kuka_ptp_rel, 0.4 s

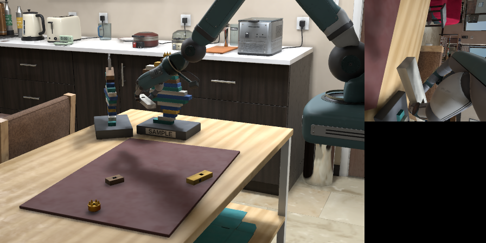R joints -9 29 113 -16 -57, 669 75 175, 52 -43 -74, 63 77 0, 12, tips 15 27 124, 16 64 125, 6 45 63. Torso joints 638. Base. Camera -113 1377 526, 43 -86 -27, -90 -44 -1

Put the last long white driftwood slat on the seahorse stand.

PTP_REL {A1 4.19, A2 2.25, A3 -17.38, A4 14.96, A5 -0.05}
GRIP(0.0)
